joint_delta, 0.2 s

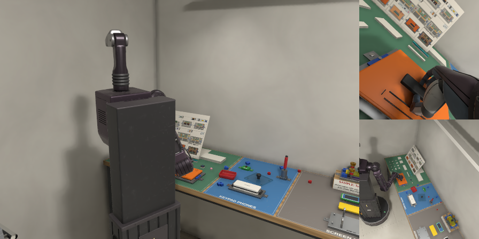R joints -25 12 32 107 -6 -66 52, 238 -454 14, 0 -1 -100, 31 -95 1, 11, tips 14 22 90, 15 55 91, 5 37 53, -9 36 47, -18 36 43. Torso joints 789. Base. Camera -965 506 754, 76 -60 -27, -62 -79 1

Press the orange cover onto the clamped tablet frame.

R497501503512503489497489t500505499i501493498m500500500r500500500l500500500 B500500500
